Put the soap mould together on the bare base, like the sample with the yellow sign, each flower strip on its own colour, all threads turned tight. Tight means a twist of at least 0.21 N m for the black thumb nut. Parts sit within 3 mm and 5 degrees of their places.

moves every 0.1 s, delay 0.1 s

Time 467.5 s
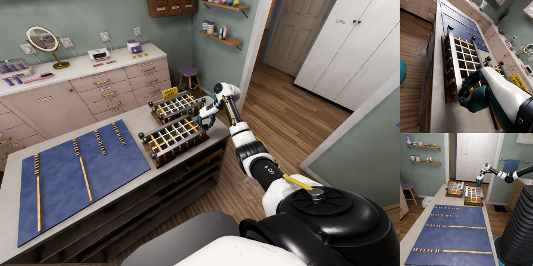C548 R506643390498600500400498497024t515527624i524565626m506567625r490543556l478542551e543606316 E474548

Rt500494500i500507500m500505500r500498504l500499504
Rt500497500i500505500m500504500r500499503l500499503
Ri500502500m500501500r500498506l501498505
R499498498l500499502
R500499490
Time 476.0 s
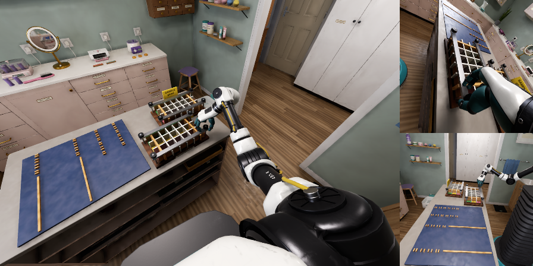C548 R507643384498600500400498497034t516523624i523571625m506571625r490540566l478539559e549611312 E474548

R499499519t499499500
R495498524
R500498525m499496499
R505498525m499494499
R498498517
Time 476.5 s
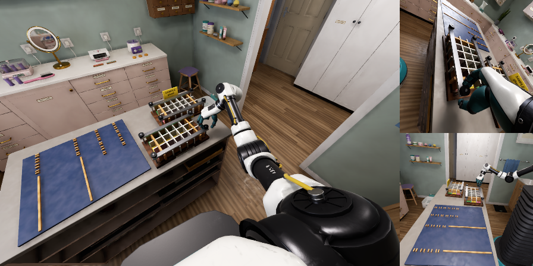C548 R508643393498600499400498496037t515522624i524575626m506572625r490540566l478539559e542603320 E474548

R480498505i499494499m500499500
R475498491i500494499m500501500
R488497480i500499500
R501498473
R500498470
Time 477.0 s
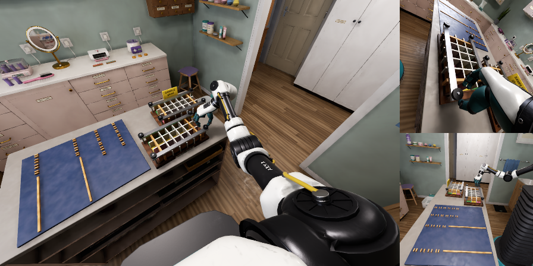C548 R503643392498600500400498497036t513520624i524571625m506571625r490540566l478539559e541606317 E474548

R502498473t503503500
R518498482
R524499495
R513499509
R498499518
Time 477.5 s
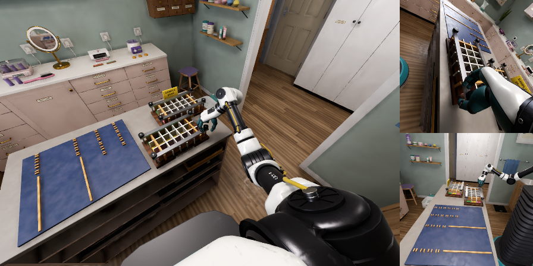C548 R509643384498600500400498497034t515522625i524571625m506572625r490540566l478539559e548610313 E474548

R495498524
R500498526
R505498525m499495499
R498498518
R480498505
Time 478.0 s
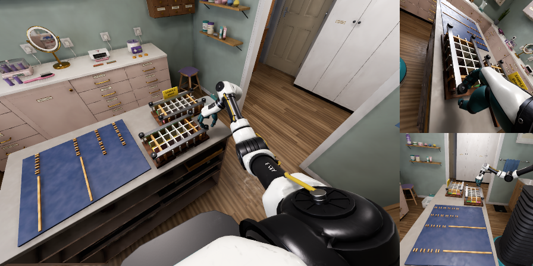C548 R509643395498600499400498496036t515522625i524576626m506571625r490540566l478539559e541601321 E474548

R475498491i499494499m500501500
R488497479i500498500m500501500
R502498473i500500501
R500498469t502501500i500501500
R502498473t503503500
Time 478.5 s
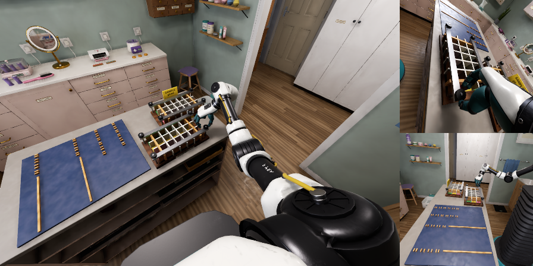C548 R504643389498600500400498497037t513520625i524571626m506572625r490540566l478539559e542609315 E474548

R517498482
R524499496t501501500
R513499510
R499499519
R495498523
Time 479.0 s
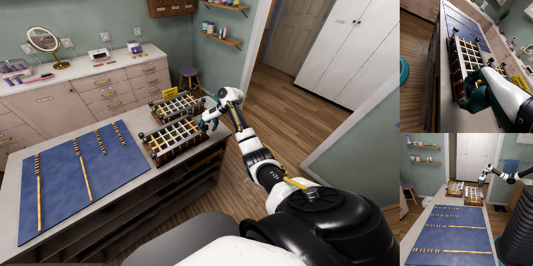C548 R508643386498600500400498496035t515522625i523571625m507574625r490540566l478539559e546609315 E474548

R500498525m499495499
R504498525m499494499
R498497518
R481498505i499494500m500500501
R475498491i500494500
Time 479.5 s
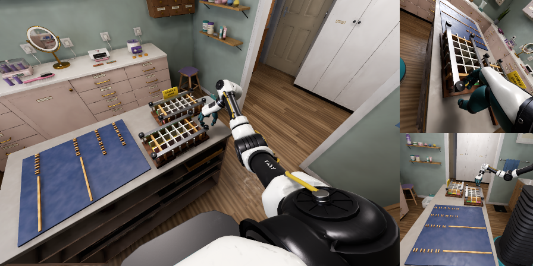C548 R508643396498600499400498497034t515523625i524573625m506570625r490540566l478539559e539600321 E474548

R488498479i500499500m500501500
R501498473
R500498470
R502498473
R517498482t502504499
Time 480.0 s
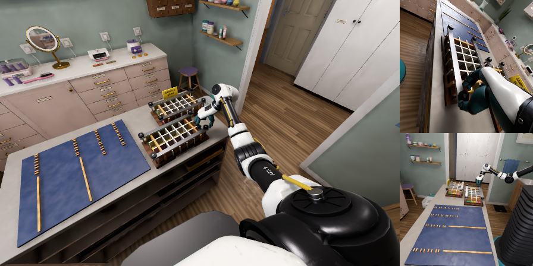C548 R503643386498600500400498497036t515520625i524571625m506571625r490540566l478539559e543610313 E474548

R524499496
R513499510t499500500
R499499518t500499500
R495498523
R500498525m499496499
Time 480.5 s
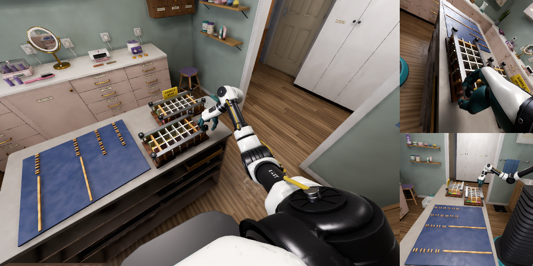C548 R508643388498600500400498496036t515522624i524571625m507576626r490540566l478539559e544607317 E474548

R505498525m499494499
R498497518
R480498506i499494499m500499500
R475498491i499494499m500501500
R488498479i500499500
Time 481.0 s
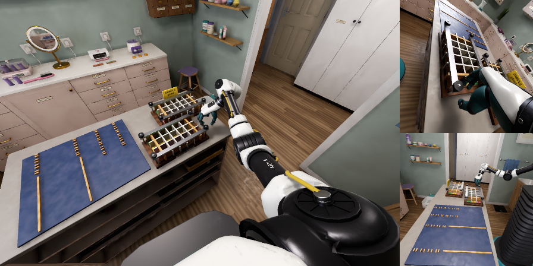C548 R504643395498600499400498497033t515522624i524571625m506570625r490540566l478539559e537601320 E474548

R501498473
R500498469
R498498475t503503500
R505498487t503505500
R511498503t500502500
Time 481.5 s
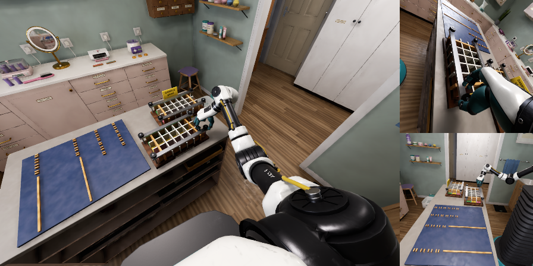C548 R503643385498600500400498497034t515522624i524571625m506571625r490540566l478539559e543611313 E474548

R509499515
R503499517t499499500
hold
hold
hold
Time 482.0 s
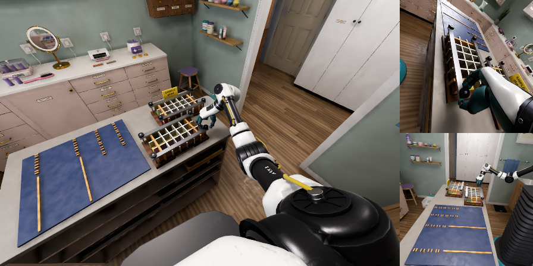C548 R506643390498600500400498497034t515522624i524571625m506571625r490540566l478539559e542607316 E474548

hold
hold
hold
hold
hold
R500498490
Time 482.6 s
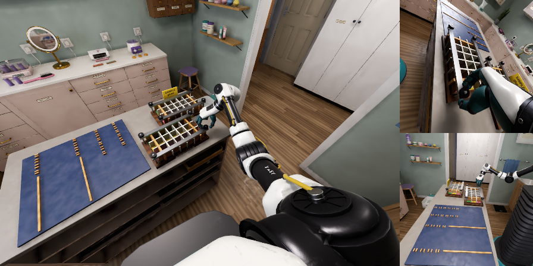C548 R506643390498600500400498497034t515522624i524571625m506571625r490540566l478539559e542607316 E474548

R502499482
R509500480
R513499486
R508498501
R498498513
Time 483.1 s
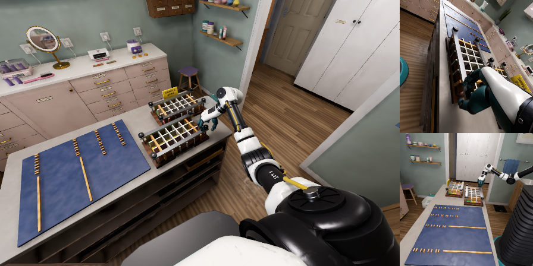C548 R509644384498600500400498497034t515522624i524571625m506572625r490540566l478539559e549610312 E474548

R494498521m500498500
R497498525
R502499526m499494499
R504498523
R490498511m500499499
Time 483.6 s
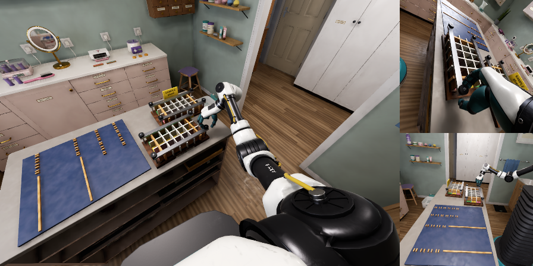C548 R508644394498600499400498496036t515522624i525576626m506571625r490540566l478539559e541601321 E474548

R475498498i499494499m500501500
R478498484
R496497476i499500500
R503498471i500501500
R498499471t503502500
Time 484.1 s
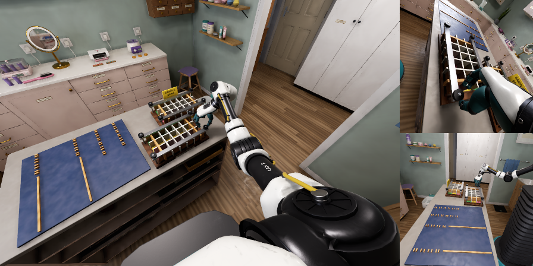C548 R504643391498600500400498497036t512520624i523571625m506571625r490540566l478539559e542607316 E474548

R500499481t504504500
R509498494
R511498509
R506499517t499500500
R501498515
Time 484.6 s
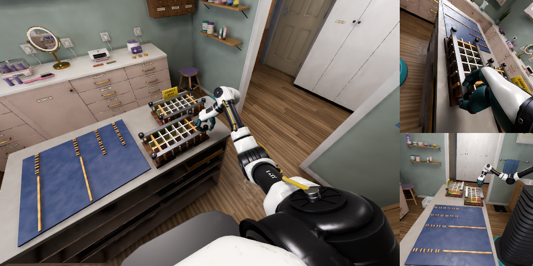C548 R506644387498600500400498497033t516523624i524571625m506571625r490540566l478539559e543608315 E474548

hold
hold
hold
hold
hold
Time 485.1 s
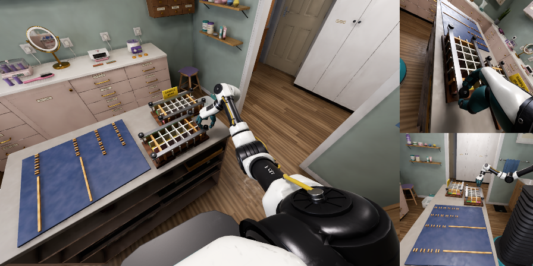C548 R506644390498600500400498497034t515523624i524571625m506571625r490540566l478539559e542607317 E474548

hold
R499498498
Rt500506500i500495500m500494500
R499498497t500511500i500489500m500489500
Rt500505500i500494500m500495500
Rt501508498i499499499m500497498r500500499l501500499
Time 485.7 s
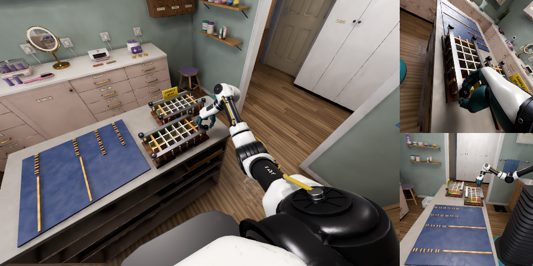C548 R506643390498600500400498497023t515527625i524565626m506566626r490540566l478539559e542607316 E474548

Rt502519494i499496498m500493496r500500497l501500498
Rt503528489i498490496m500488494l501500497
R499498498501502500500t503526490r500500497
R499498498501516500500t501519494i499491498m500489496r500500497l500500498
R499498498500531500500t501517494i499492498l500500498
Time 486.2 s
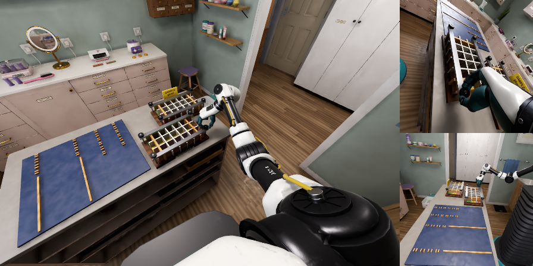C548 R506644390498600500400498499021t516530624i523565624m507566625r490540562l479540556e544608315 E474548

R499498498500541500500t501518494r500500497l500500498
R499498499501543500500m499489496l501501498
R500498499501544500500i499493498r500501497l500501498
R500498499501544500500l500501498
R500498499500544500500r500501498l500501498
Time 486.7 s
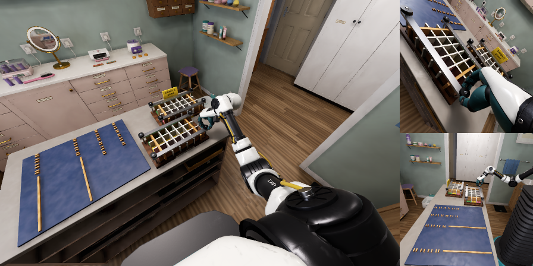C548 R506644390498600502420498560021t515530624i524565625m506567625r490541558l479541553e546620302 E474548

R500498499500542500500
R500498499501533500500
R501498499501523499500r500501499
R501498499501517499500
R501498499500515499500
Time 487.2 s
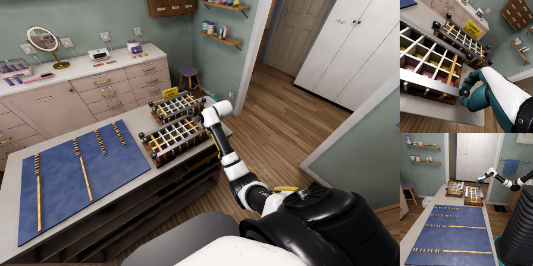C548 R506644390499600503463497593021t515530624i524565625m506567625r490542557l479541551e536625295 E474548

R501498499500515499500t501521493i499491497m499487495r499501499
R501497499500514499500t502523492i498489497m499486495
R502497499500514499500t502526490i498488496m499485494
R502498499500515500500
R502498499500515500500
